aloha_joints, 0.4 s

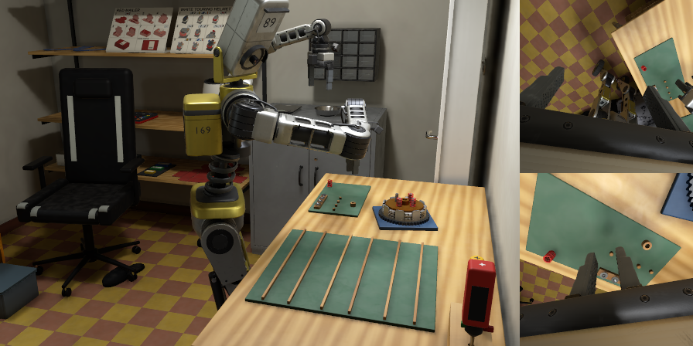R joints 76 9 -78 88 -104 99 -118, 424 23 109, 0 0 -100, 25 -97 0, 26. L joints 149 60 -124 99 -61 105 -125, 378 331 351, 0 0 -100, 35 -94 0, 110. Torso joints 468. Base. Camera -76 -1640 640, 11 95 -30, 99 -12 -1
[2.603, 1.055, -2.158, 1.736, -1.059, 1.839, -2.179, 1.00, 1.335, 0.162, -1.360, 1.545, -1.810, 1.728, -2.052, 0.24, 0.468, 0.000, 0.000, 0.000]

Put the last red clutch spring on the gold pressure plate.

[2.603, 1.055, -2.158, 1.735, -1.059, 1.840, -2.179, 1.00, 1.323, -0.113, -1.417, 1.376, -1.850, 1.695, -1.904, 0.24, 0.468, 0.000, 0.000, 0.000]
